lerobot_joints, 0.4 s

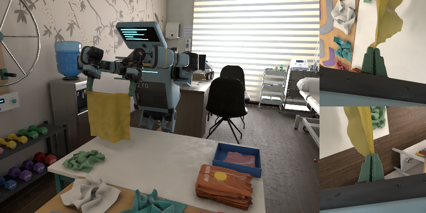R joints 122 27 -81 82 77 -89 -35, 630 -144 1145, 44 1 -90, 90 -1 44, 2. L joints 132 24 -96 80 86 -80 -34, 634 123 1144, 44 -1 -90, -90 1 -44, 2. Torso joints 449. Base. Camera 1678 662 1420, -90 -33 -28, -35 94 2
{"right_j1.pos": 122.3, "right_j2.pos": 27.4, "right_j3.pos": -81.2, "right_j4.pos": 82.5, "right_j5.pos": 76.9, "right_j6.pos": -89.2, "right_j7.pos": -35.3, "right_grip.pos": 2, "left_j1.pos": 131.6, "left_j2.pos": 24.1, "left_j3.pos": -96.0, "left_j4.pos": 80.1, "left_j5.pos": 86.3, "left_j6.pos": -80.4, "left_j7.pos": -33.7, "left_grip.pos": 2, "t1.pos": 449.5, "forward.pos": 0.0, "left.pos": 0.0, "turn_left.pos": 0.0}

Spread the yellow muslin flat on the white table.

{"right_j1.pos": 119.9, "right_j2.pos": 27.8, "right_j3.pos": -81.9, "right_j4.pos": 82.7, "right_j5.pos": 74.9, "right_j6.pos": -87.2, "right_j7.pos": -34.9, "right_grip.pos": 5, "left_j1.pos": 129.3, "left_j2.pos": 24.6, "left_j3.pos": -96.6, "left_j4.pos": 80.2, "left_j5.pos": 84.4, "left_j6.pos": -78.6, "left_j7.pos": -33.6, "left_grip.pos": 0, "t1.pos": 449.4, "forward.pos": 0.0, "left.pos": 0.0, "turn_left.pos": 0.0}
